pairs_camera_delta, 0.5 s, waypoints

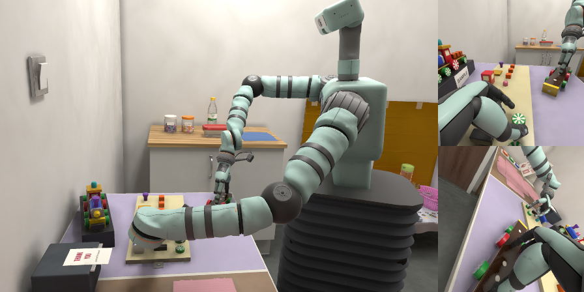R 9 173 1151, -6 96 27, -38 23 -90, 57, tips 13 -11 103, 13 82 105, 6 36 62. L -113 240 902, 50 58 64, 62 27 -73, 20, tips 13 -16 105, 13 -62 105, 5 -36 62. Base. Camera 517, 5 -96 -27

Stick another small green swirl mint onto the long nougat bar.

R: position x=+0 y=+6 z=+4 rotation rx=+1.4 ry=+0.4 rz=-0.5 grip=-4 thumb thumb_x=+0 thumb_y=+0 thumb_z=+0 index index_x=+0 index_y=-8 index_z=+1 middle middle_x=+0 middle_y=+1 middle_z=-1 | L: position x=+3 y=+10 z=+8 rotation rx=+0.1 ry=+0.0 rz=-0.2 grip=-1 thumb thumb_x=+0 thumb_y=+0 thumb_z=+0 index index_x=+0 index_y=+1 index_z=+0 middle middle_x=+0 middle_y=+0 middle_z=+0 | base forward=+0 left=+0 turn_left=+0.0
